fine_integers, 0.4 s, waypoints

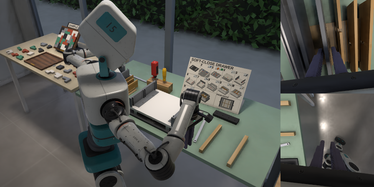R 330 -360 214, -1 0 -100, -94 -35 0, 18. L 235 572 61, 0 0 -100, 50 -86 0, 26. Base. Camera -115 -1039 1027, 27 79 -56, 94 -35 -4
33008,-36032,21384,25809,-17901,-96,1783,23513,57249,6128,30324,8204,6,2586,0,0,0

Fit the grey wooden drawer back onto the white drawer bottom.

32951,-36083,21399,25898,-17805,-80,1783,23502,57264,6134,30346,8252,32,0,0,3,3
